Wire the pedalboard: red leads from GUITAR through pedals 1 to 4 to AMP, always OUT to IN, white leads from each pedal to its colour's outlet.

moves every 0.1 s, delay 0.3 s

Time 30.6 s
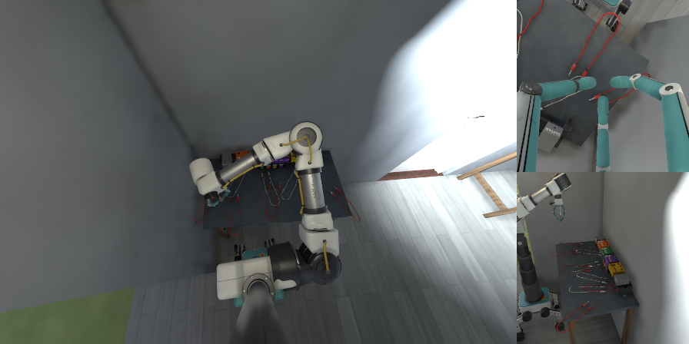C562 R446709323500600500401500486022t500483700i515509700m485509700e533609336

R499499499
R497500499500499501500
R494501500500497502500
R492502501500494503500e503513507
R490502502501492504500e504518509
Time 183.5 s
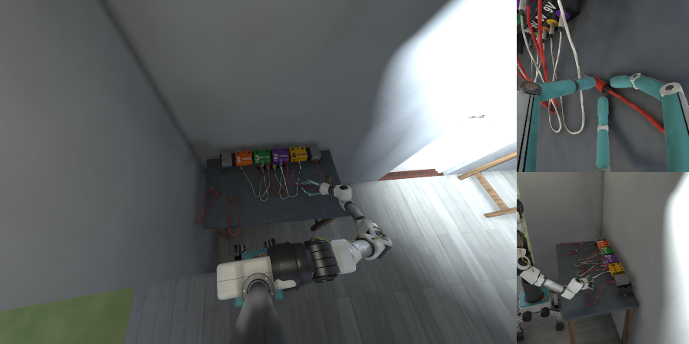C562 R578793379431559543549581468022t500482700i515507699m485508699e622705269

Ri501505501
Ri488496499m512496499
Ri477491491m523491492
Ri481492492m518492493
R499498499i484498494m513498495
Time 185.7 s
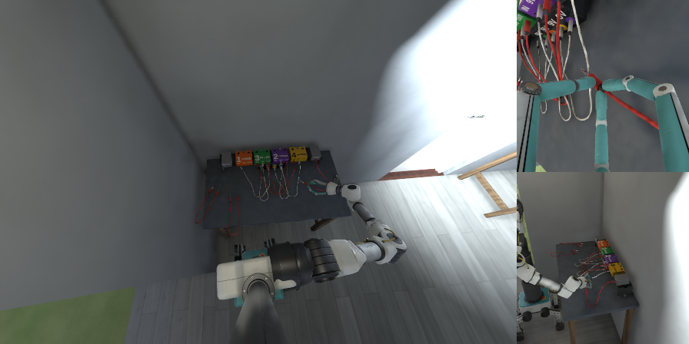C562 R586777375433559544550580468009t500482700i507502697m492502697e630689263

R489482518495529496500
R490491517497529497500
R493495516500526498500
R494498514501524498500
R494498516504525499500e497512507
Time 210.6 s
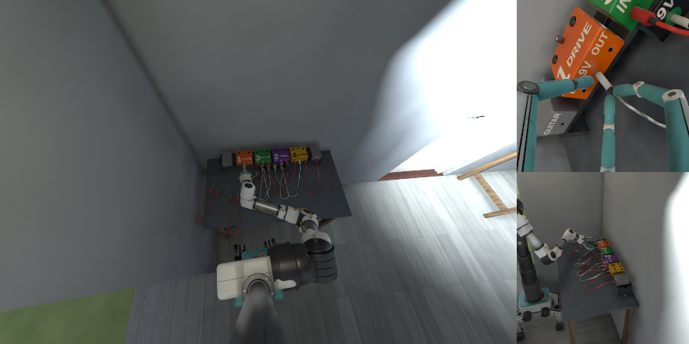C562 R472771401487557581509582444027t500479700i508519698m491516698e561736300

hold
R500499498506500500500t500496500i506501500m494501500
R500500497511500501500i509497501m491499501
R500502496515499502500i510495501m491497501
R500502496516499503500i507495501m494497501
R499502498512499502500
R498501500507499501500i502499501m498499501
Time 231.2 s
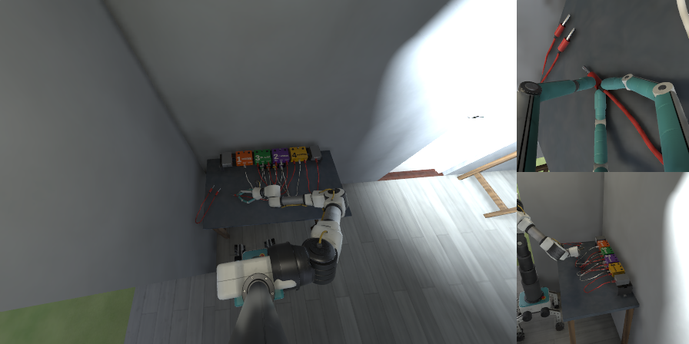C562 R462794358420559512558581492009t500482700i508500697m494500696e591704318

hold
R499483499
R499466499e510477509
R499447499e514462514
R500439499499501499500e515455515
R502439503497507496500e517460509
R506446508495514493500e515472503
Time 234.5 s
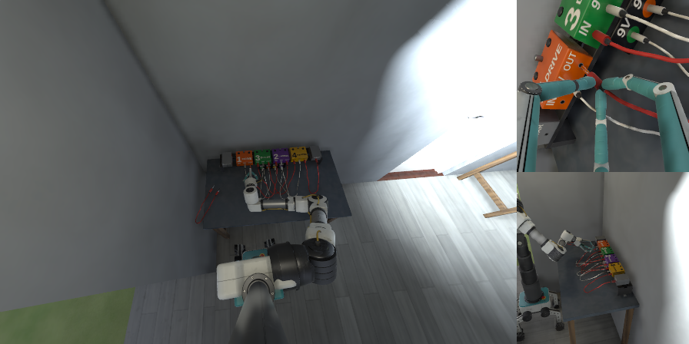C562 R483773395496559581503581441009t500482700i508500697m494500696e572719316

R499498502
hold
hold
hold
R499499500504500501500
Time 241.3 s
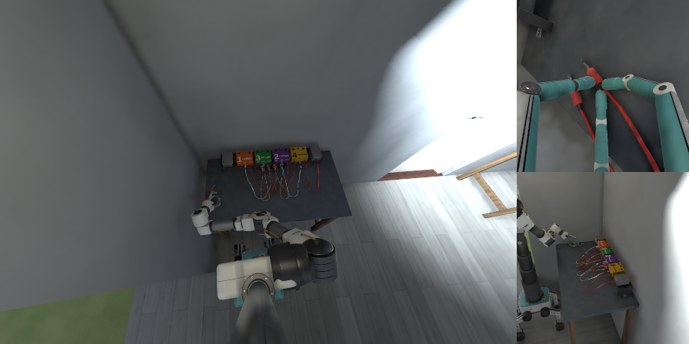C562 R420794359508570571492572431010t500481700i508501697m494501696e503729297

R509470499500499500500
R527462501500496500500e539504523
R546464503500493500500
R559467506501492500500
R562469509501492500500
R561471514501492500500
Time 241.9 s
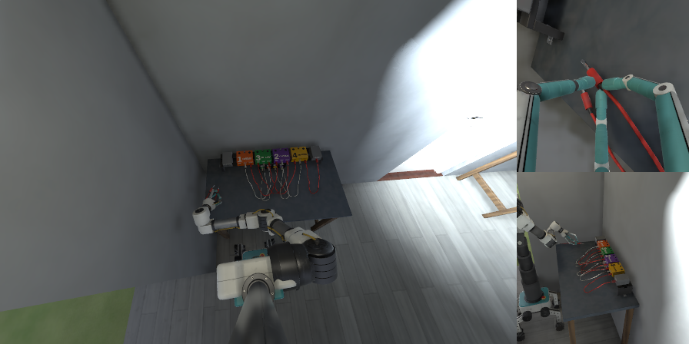C562 R428783360504570571495571430010t500482700i508501697m494501696e516730303

R559473521501491500500
R557477528501491500500
R552481535501492500500
R538489545501494500500
R522498553501495500500
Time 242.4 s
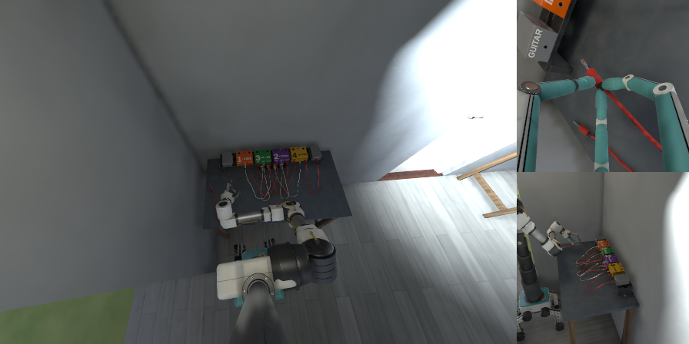C562 R454771367494569572504572431010t500482700i508501697m494501696e548729312

R508507549501497500500
R501510539
R498508521
R498503509
hold
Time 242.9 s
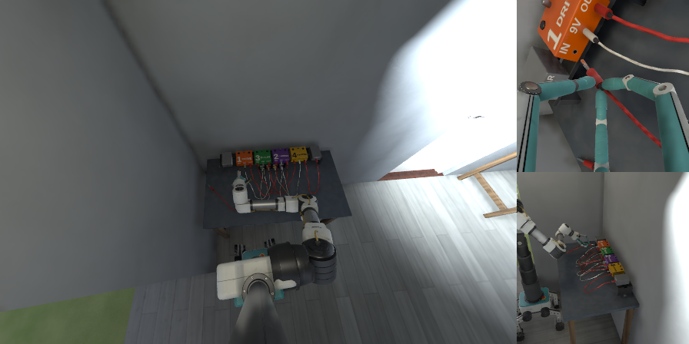C562 R464771389489569572509573432010t500482700i508501697m494501696e560722318

hold
hold
R500498502500497500500
R500497506500494500500
R500497508
R499498508
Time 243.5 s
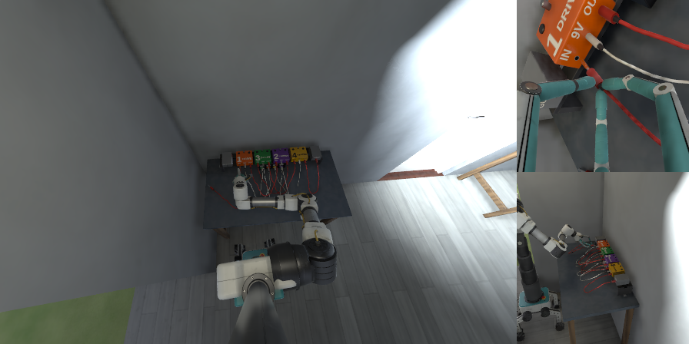C562 R464772390488568572510573432010t500482700i508501697m494501696e560721319

R498499507501499500500
R498500507502499500500
hold
hold
hold
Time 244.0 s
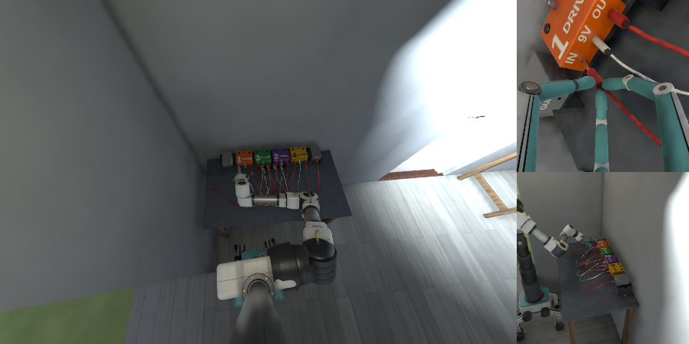C562 R463772395484568572513574434010t500482700i508501697m494501696e562719320

R499499499
hold
R499499499501500500500
R499500500506500501500
R499501501511500501500
R499502502516501501500
R499501504517501501500
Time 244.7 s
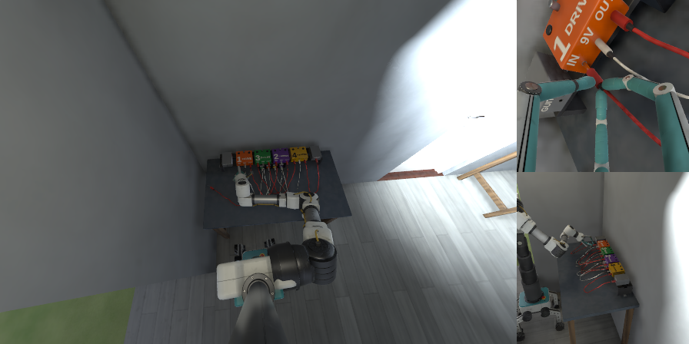C562 R463772395484566574513575435010t500482700i508501697m494501696e562720319

R498500506514500501500
R499498510510499501500
R499497513
R500496514
R500494515
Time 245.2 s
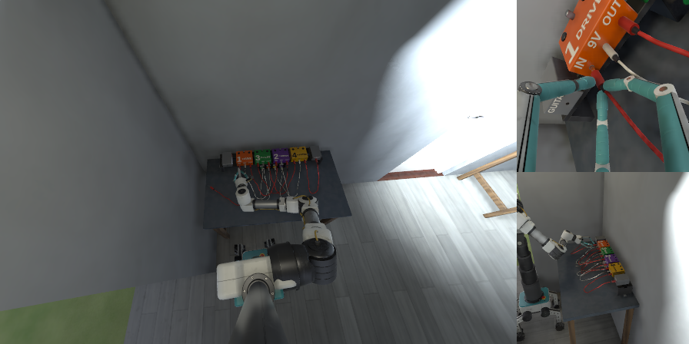C562 R463772398483549586511587453011t500482700i508504697m493504697e562723316

R500494516i486492495m516494494
Ri487492495m517494494
R499496510m517495494
hold
Ri486492495m516495494
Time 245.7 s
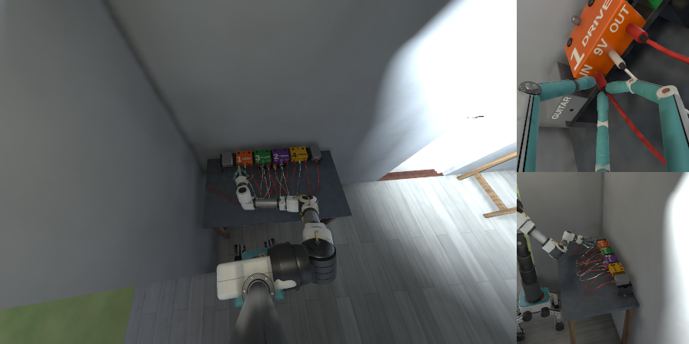C562 R463771402483548586511588453012t500482700i507507697m492504697e561723317

hold
hold
R500496507
R500496509
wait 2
R500497505i510501503m492504503
R500498503i512501503m491505503
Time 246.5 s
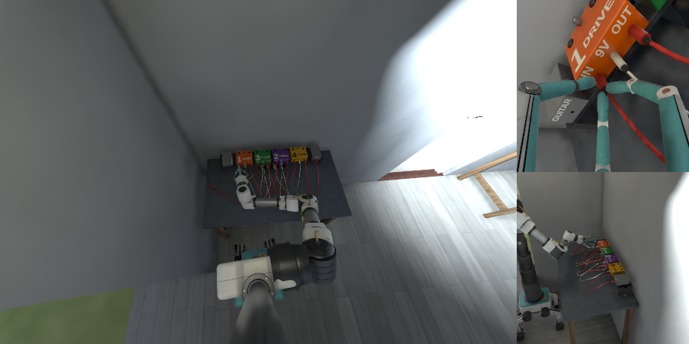C562 R463770402483548586511588453013t500482700i506508697m492505697e561722318

R500499499501501500500i514500504m490505503
R500498493i508500502m494503502
R500489486500500500500m500499500
R498481483499497499500m503499499
R483479477495490498500i498501500
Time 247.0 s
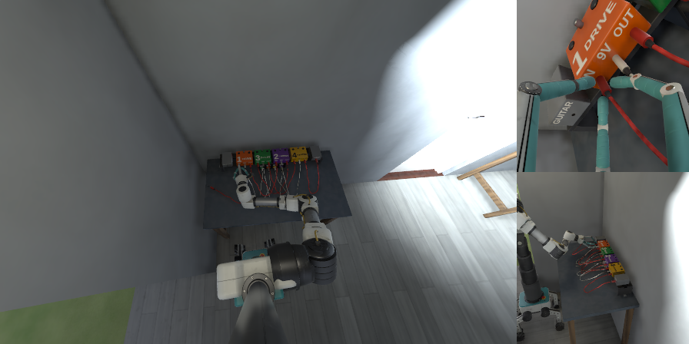C562 R463770402483548586511588454026t500482700i517508700m482510700e561723317

R466484472492481495500i496500499m502499500e505483515
R452491468490473494500i496500499
R447496466491469495500i497500499
R445498465492467497500
R445500465494466499500
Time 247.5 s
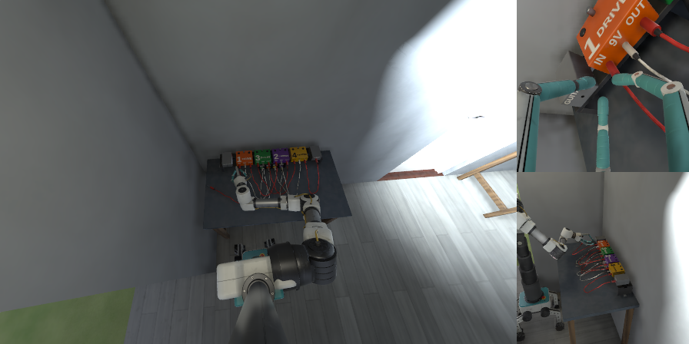C562 R453764391470555578525583450025t500482700i517509700m485509700e563718321

R447509468497468501500
R451521471499471503500
R462539477500478503500
R473549483500485503500
R484549488500491502500
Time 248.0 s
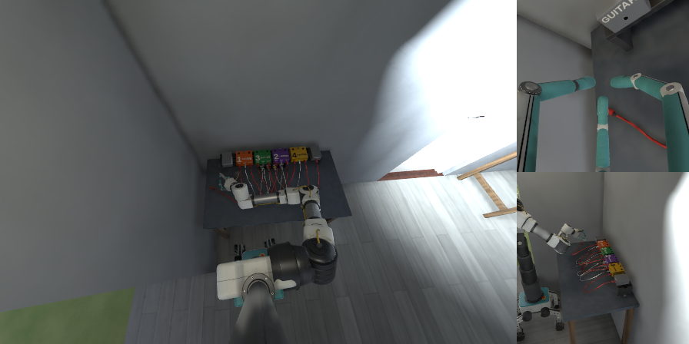C562 R427768375439561550548579463024t500482700i516509700m485509700e560711327

R490539492500495502500
R495523496500497501500
hold
hold
hold
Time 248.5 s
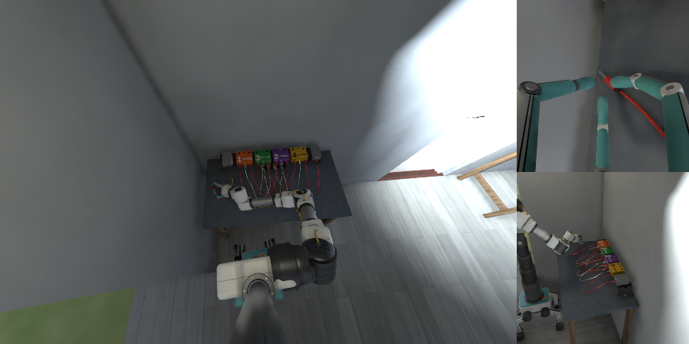C562 R418785369430559541551581470024t500482700i516509700m485509700e554720321

hold
hold
hold
R499499500
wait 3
R495508501501500499500
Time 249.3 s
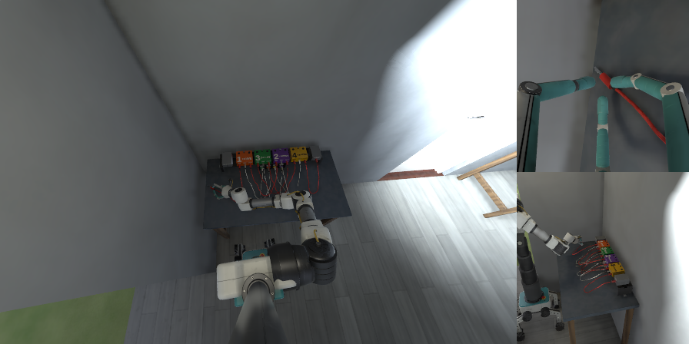C562 R418787370429559540551581470024t500482700i516509700m485509700e554720321

R491516503
R490520503
R493517501
R498510500
hold
Rm499503500
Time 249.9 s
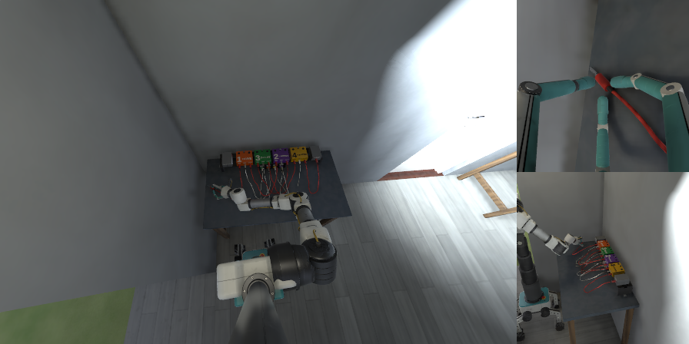C562 R416793371430559540551581471023t500482700i516509699m485508700e550722319

Rm499504500
Ri500504501m499505501
Ri488495499m512496499
Ri477490491m523491491
Ri482492492m519492492
Ri484495493m516495493
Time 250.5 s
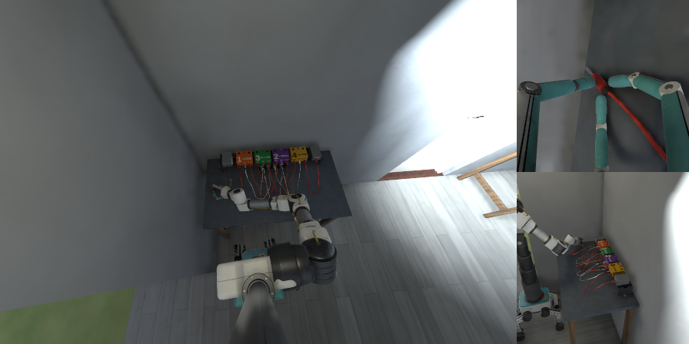C562 R415794371430559540551581471018t500482700i513505699m487505699e549723319

Ri485500495m515500495
hold
R499499499
hold
hold
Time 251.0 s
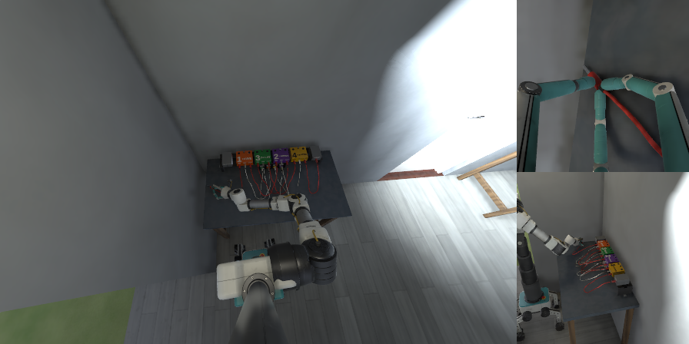C562 R416794371430559540551581471010t500482700i508501697m493500697e549723318

hold
R500484499500501500500
R501469500499504499500
R507461504497514496500e505486513
R515464507495524494500e497494506
R522471510495532494500e491503498
R527476513497536495500
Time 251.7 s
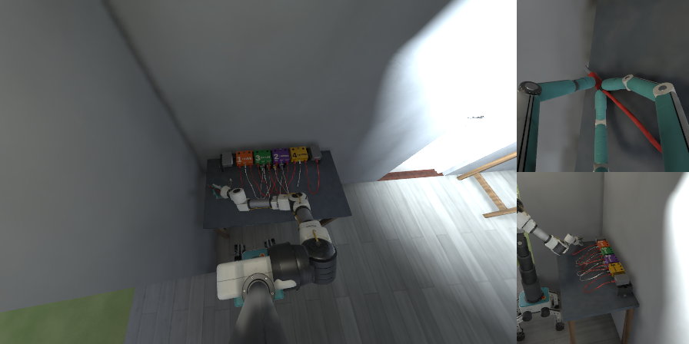C562 R416788372432560542551580469010t500482700i508501697m493501697e551719322

R529479515500537497500
R530481516503537499500
R529482516506537501500
R528484516509535502500
R521490517509527502500
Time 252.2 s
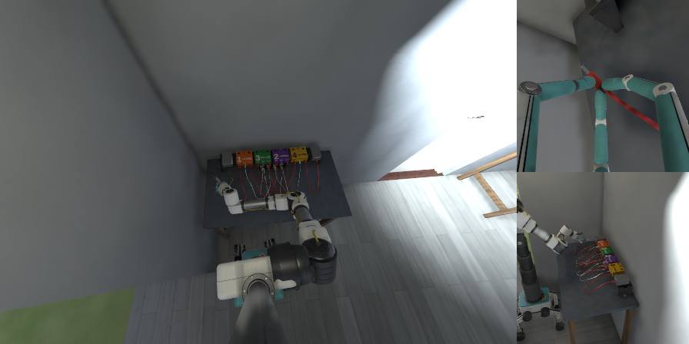C562 R431775380466566568530576442010t500482700i508501697m493501697e544723319

R514498517507518502500
R507501512504510501500
hold
hold
hold
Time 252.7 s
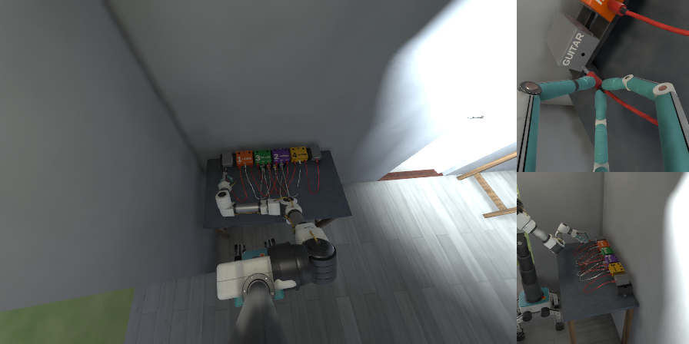C562 R442772389493557582506582443010t500482700i508501697m493501697e536727315

hold
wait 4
R499502501
R499504504500501500500
R499503506
R498501507
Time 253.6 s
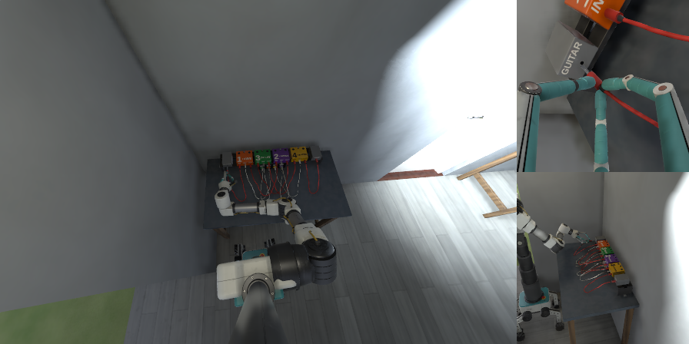C562 R442772389494557582505582443010t500482700i508501697m493501697e535727314

R498498506499500500500
R499497506498500500500
R499495506496500500500
R499495506495500499500
R499495504496500499500
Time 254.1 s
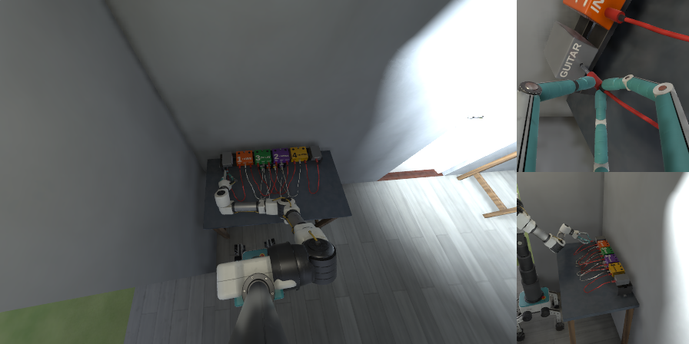C562 R442773392495558582505582443010t500482700i508501697m493501697e534726315

hold
R499498499499500500500
R499499499
hold
R499499499501500500500
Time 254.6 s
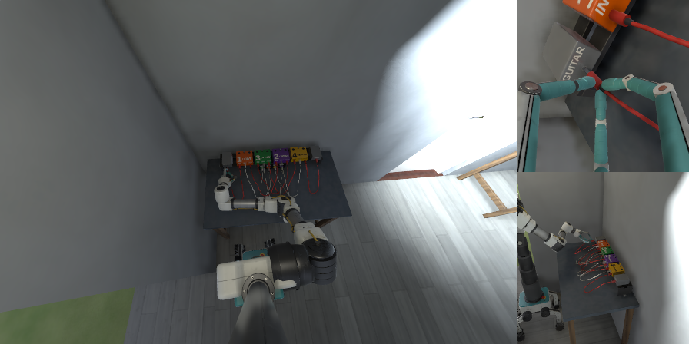C562 R442772394495562578505578438010t500482700i508501697m493501697e533724316

R499499500505500500500
R499500501509500501500
R499501503513500501500
R500501505514500501500
R500500508510500501500
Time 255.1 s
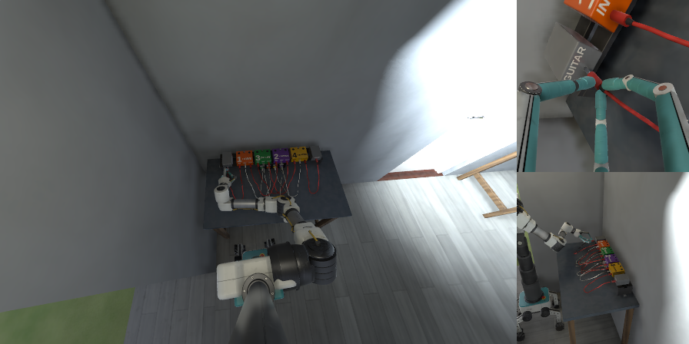C562 R442772394494557582505582443010t500482700i508501697m493501697e533725316

R499498511506500501500
R500496513
R500495514
R501495515
R500495513
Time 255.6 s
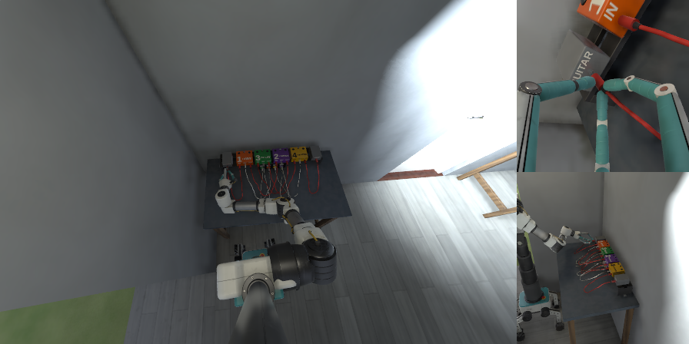C562 R441771398494547588503588453011t500482700i508504697m493504697e533726316

hold
R501496507i485493494m515493494
hold
hold
R500497504i510503503m490503503
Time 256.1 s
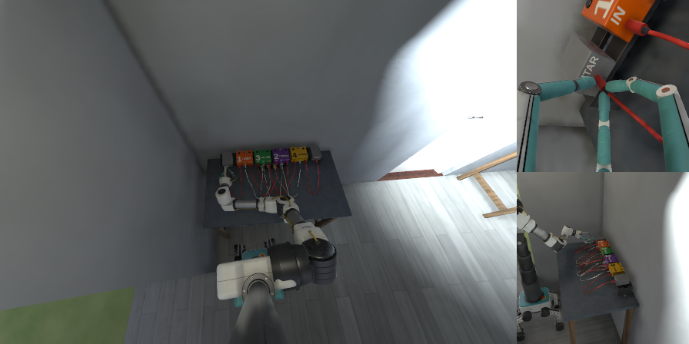C562 R442771401494547588504588453013t500482700i508507697m493506697e533725317

R500498501i512504503m488504503
R500497497i513504503m487504503
R499495490i504501501m494502501
R500484482i498499500m501500500
R501474475m504499500
R502468463
R503467452i499500500
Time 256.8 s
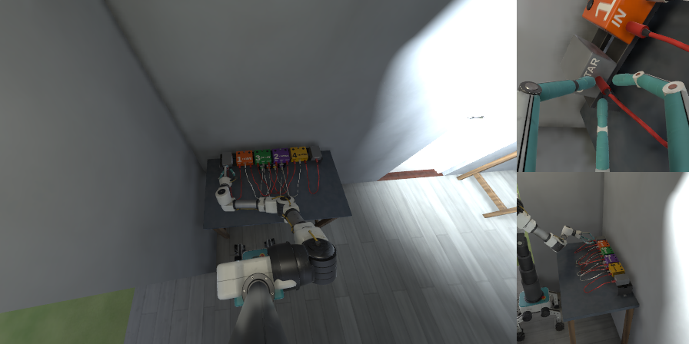C562 R442768398494547588503588453029t500482700i519510700m480511700e534725316

R503468444
R504470444e503507492
R504475454
R503481466
R501490480
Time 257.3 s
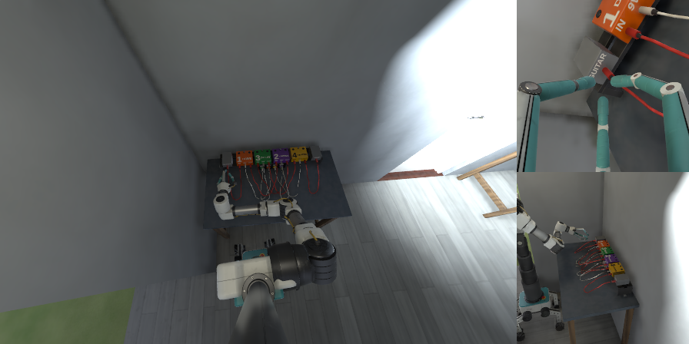C562 R443756380493547588503588453025t500482700i517509700m484510700e537728313

R499495491
hold
hold
hold
hold
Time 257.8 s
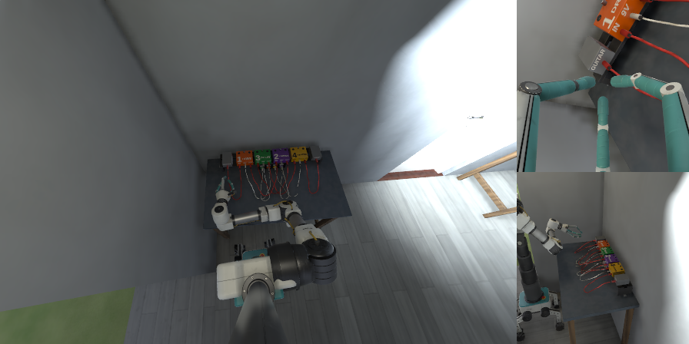C562 R444750369494547588503588453025t500482700i517509700m484510700e537729312

hold
hold
hold
hold
hold
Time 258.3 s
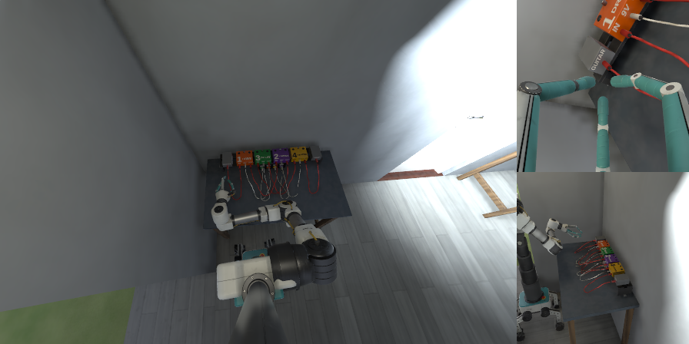C562 R444750369494547588503588453025t500482700i517509700m484510700e537729312

hold
hold
hold
hold
hold
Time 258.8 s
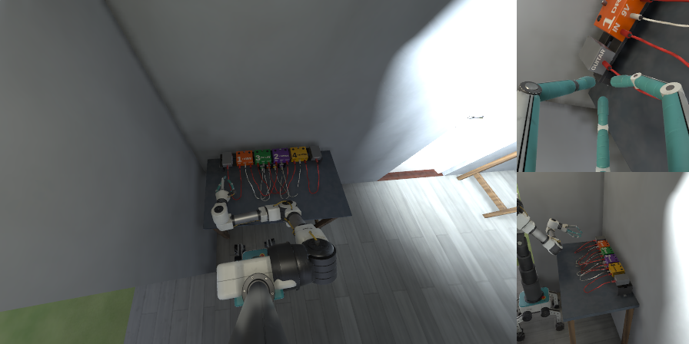C562 R444750369494547588503588453025t500482700i517509700m484510700e537729312

done
